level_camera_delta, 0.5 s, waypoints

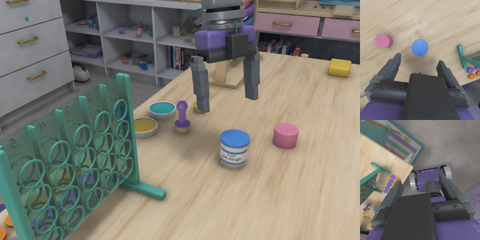R -411 127 158, 0 100 0, -95 0 -31, 94. L 84 261 528, 9 98 -19, -90 -1 -45, 94. Camera 387, -1 50 87, 100 1 0

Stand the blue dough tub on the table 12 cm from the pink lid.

L514544487495497496500
